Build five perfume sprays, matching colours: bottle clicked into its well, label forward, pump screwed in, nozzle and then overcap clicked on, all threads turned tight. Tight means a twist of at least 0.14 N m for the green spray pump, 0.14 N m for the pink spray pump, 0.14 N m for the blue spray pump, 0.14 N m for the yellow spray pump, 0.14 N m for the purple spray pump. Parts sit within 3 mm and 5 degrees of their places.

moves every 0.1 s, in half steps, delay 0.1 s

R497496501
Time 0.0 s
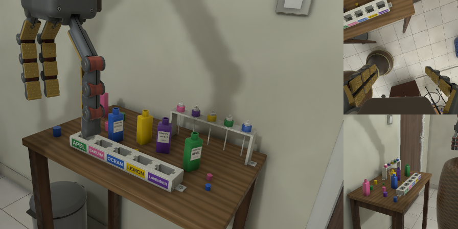C522 R469536331500600500568500426132e401390350

B503496500
B511486500
R501498498 B520473500
B527463499
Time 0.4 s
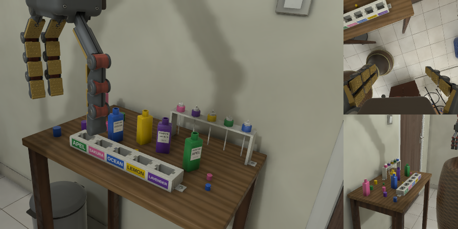C522 R472535331501600500567499426132e404390350

B530459499
B528462499
B521470500
B511484500
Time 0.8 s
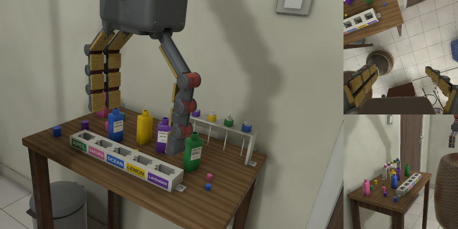C522 R494537326499600500567501426132e423390346

hold
hold
hold
hold
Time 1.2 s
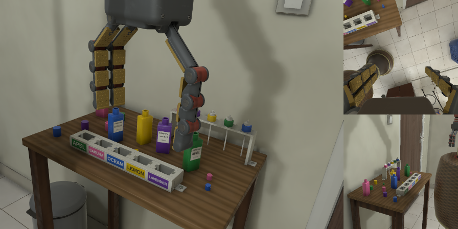C522 R493535326501600500567499426132e426389345

hold
hold
hold
hold
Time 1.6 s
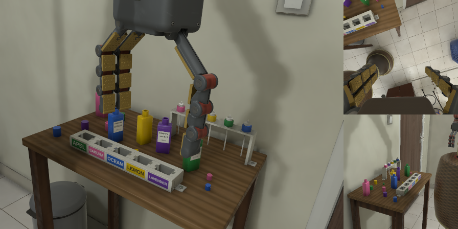C522 R496536326499600500567500426132e428390345

hold
hold
R504504517500500500460
R512512539500502500460
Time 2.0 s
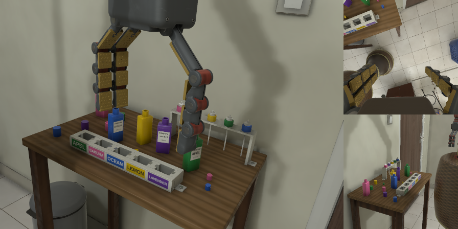C522 R495536326500600500567500426132e427390345

R521522573500504500460
R526530598501504498500
R528536614501504498500
R531536618503506499460
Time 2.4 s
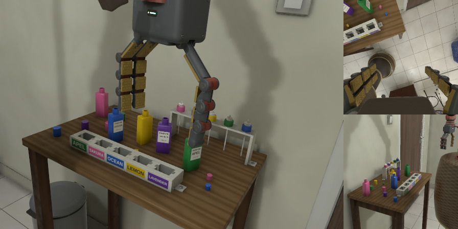C522 R500542342500600499565499424128e432392351

R532536616503506499460
R532536614503506499460
R530538615503506499460
R531536618503506499460
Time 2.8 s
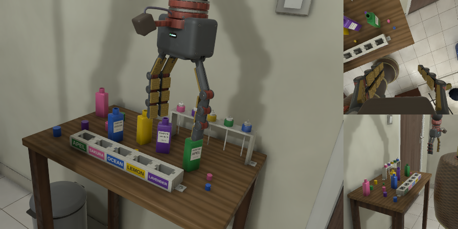C522 R508550366499600499562500421095e441399362

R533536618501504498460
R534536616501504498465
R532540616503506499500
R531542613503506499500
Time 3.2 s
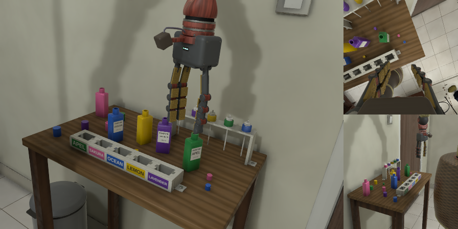C522 R515558391499600499559499419058e449408376

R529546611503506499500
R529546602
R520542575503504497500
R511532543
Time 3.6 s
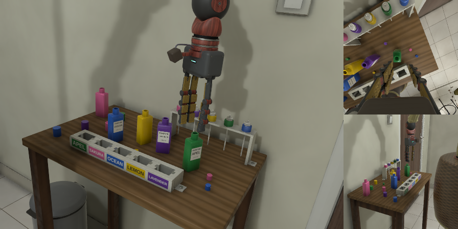C522 R522568413499600499556500417046e456420389

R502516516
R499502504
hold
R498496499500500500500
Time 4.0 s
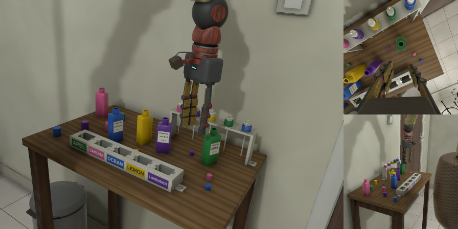C522 R523572417500600500555500416046e458424392

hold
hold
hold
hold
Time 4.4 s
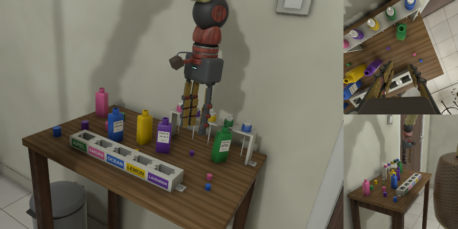C522 R524572417500600500555500416046e458424392

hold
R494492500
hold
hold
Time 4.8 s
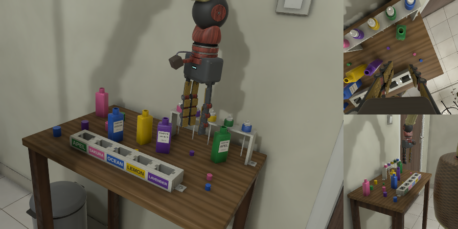C522 R523572417500600500555500416046e458424392

hold
hold
R510494506500494500500
R524492516500484500500
R550488531500472500500
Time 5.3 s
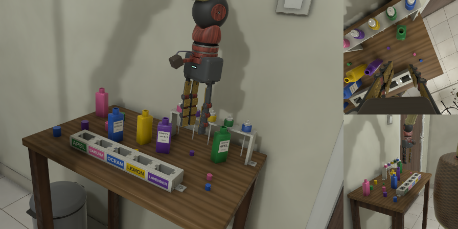C522 R524571417500600500556500417046e458424392

R571486543501460498500
R582490549501454498500
R578498548501456498500
R556506533501468498500
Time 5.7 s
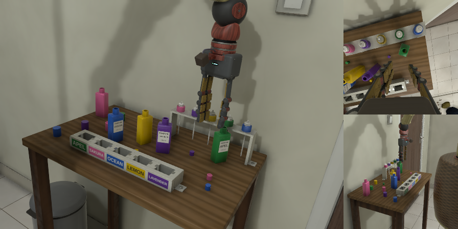C522 R538570425500600500576500435046e463432396

R531510519501482498500
R508506507501492498500
hold
hold
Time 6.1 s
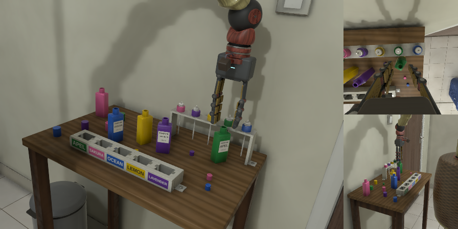C522 R547572430500600500585500448046e467441398

hold
hold
hold
R498498499
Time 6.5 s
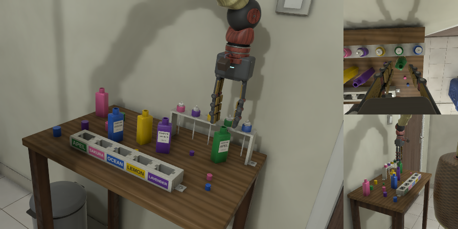C522 R546572430500600500585500448046e467441398

R498498499
hold
R497496501
hold
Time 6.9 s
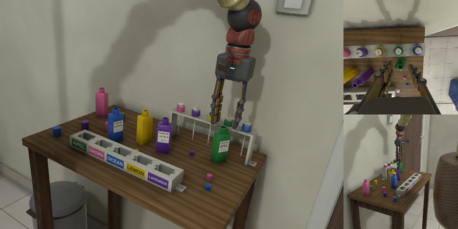C522 R547572430500600500585500448046e467441398

hold
R496506500
R494516498
R494524498
R496520499500500500467
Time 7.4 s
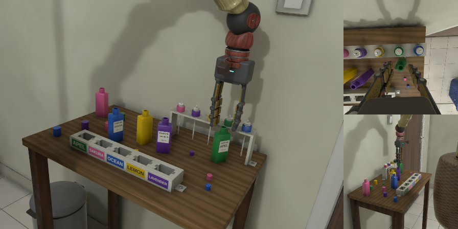C522 R546575430500600500585500448046e467442399

R496514500
R496504500
hold
hold
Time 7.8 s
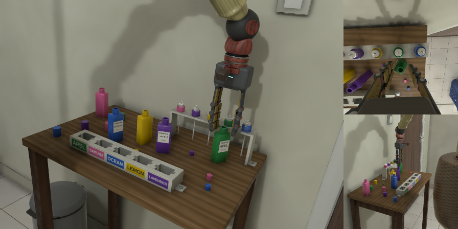C522 R546578430500600500585500448046e468445399

hold
hold
hold
hold
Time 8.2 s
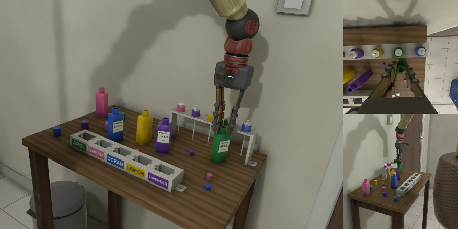C522 R546578430500600500585500448019e468445399

hold
hold
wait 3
R496494499
hold
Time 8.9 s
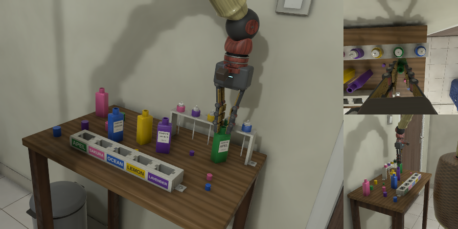C522 R546578430500600500585500448018e468445399

hold
R496496500
hold
R496492500
R494488498
R490488487
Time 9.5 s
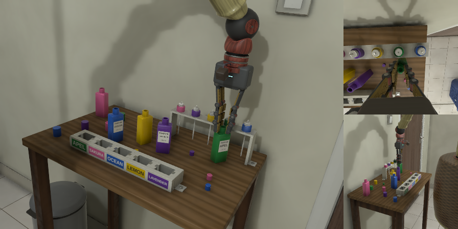C522 R546578430500600500585500448018e468445399

R484492476
R480494469
R478494468
R482500476
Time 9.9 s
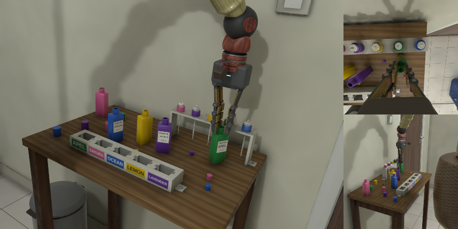C522 R544576426500600500585500448018e467441397

R488502487
R495502496
R496502500
hold
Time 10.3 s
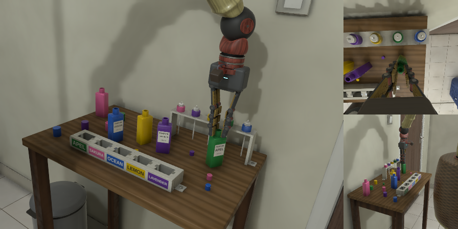C522 R542577422500600500585500448018e467439395

hold
hold
R498496499500500500528
R498496499
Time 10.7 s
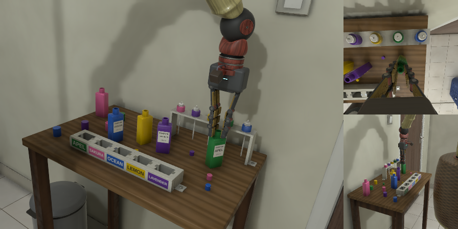C522 R541578422500600500585500448018e467440395

hold
hold
hold
hold
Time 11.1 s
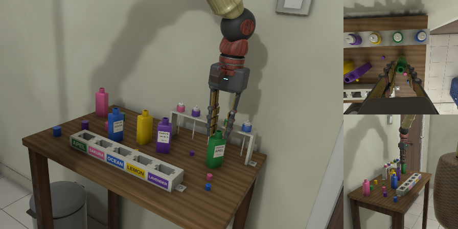C522 R542578422500600500585500448034e467440395

hold
hold
R497492501501506498500
R497484501501518498500
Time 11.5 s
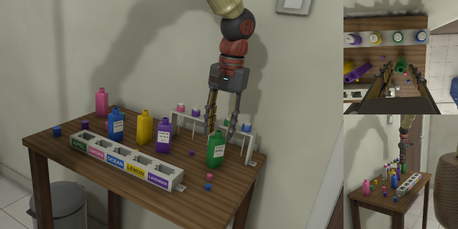C522 R542578422500600500585500448046e467440395

R496476499500540500500
R496470499500564500500
R498472499500570500500
R497478501500558500500
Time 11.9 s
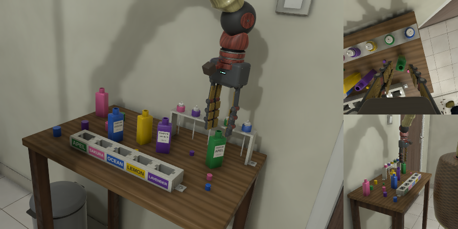C522 R542574422501600501563500422046e466437395

R497486501499536502500
R497490501500516500500
hold
hold
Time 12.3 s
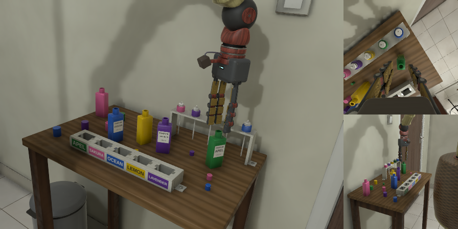C522 R542572423500600500543500410046e465435395

hold
R496508499
R497522497
R495542496
R496554499
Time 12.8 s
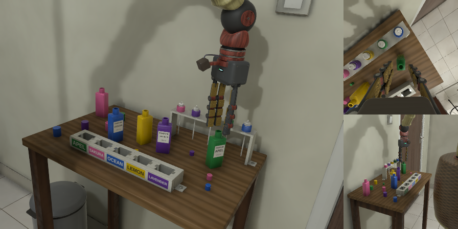C522 R541574422500600500544500410046e466437395

R494550500
R496532500500500500473
R497512501
R496504499
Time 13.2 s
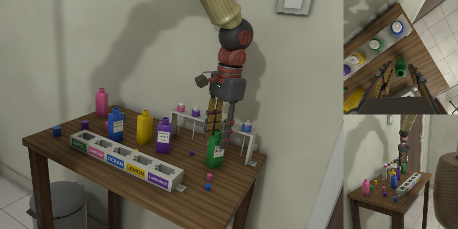C522 R542584422500600500544500410046e468444395

R496498499
hold
hold
hold
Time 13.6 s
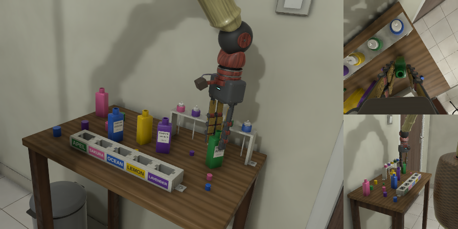C522 R541585422500600500544500410030e468445395

hold
hold
R496478500
R491454501500502500500
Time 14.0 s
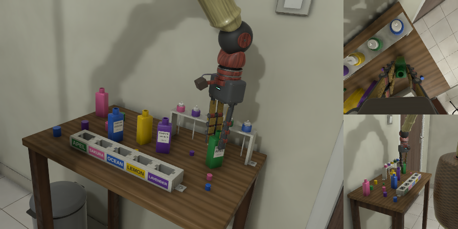C522 R541585422500600500544500410029e468445396

R474420505500508500500
R450402508500514500500
R420406511498522499500
R396426513497530501500
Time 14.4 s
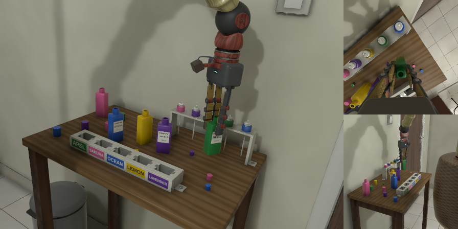C522 R537572423501600501539500408029e462432395

R379452517499536502500
R374468519501538503500
R370484518501538503500
R371490516499538502500
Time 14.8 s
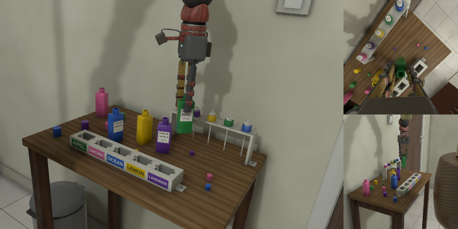C522 R513561426501600500516500401029e448414396

R369492517499538502500
R370492518501540503500
R369494517501540503500
R371496516501538503500
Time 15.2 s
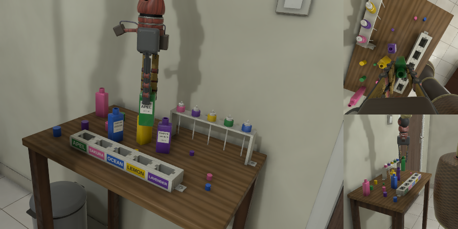C522 R487560430502600500488500401029e434405399

R371504516501538503500
R374516515501538503500
R385536515499534502500
R401552512499528502500
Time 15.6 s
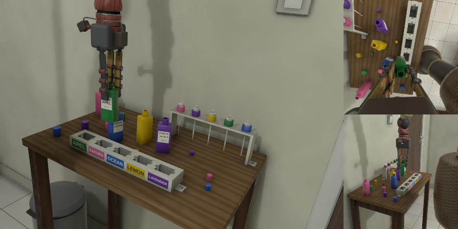C522 R460561434501600500461501408029e422400402

R435556507501518503500
R471546502501510503500
R494526498
hold
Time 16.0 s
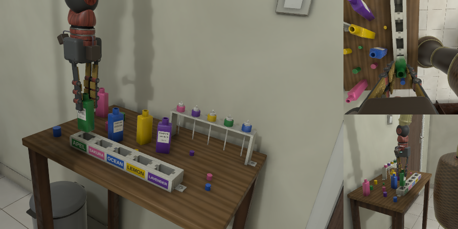C522 R445572436500600499448500415029e420405410

hold
hold
hold
hold
